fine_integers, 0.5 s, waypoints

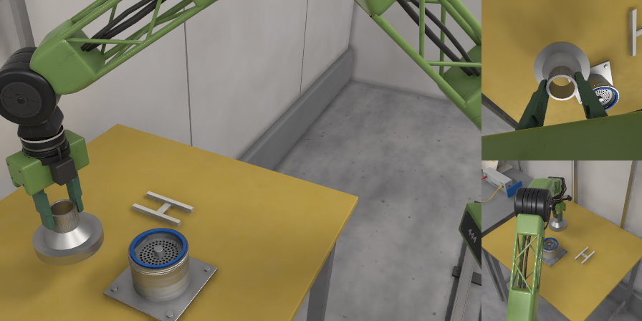R 978 65 147, -1 0 -100, -62 -78 0, 45. Camera 694 715 692, -2 -83 -55, -100 2 1
97777,6546,14702,29624,-10384,-89,4543

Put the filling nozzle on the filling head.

87268,7275,18250,30977,-5165,12,3574
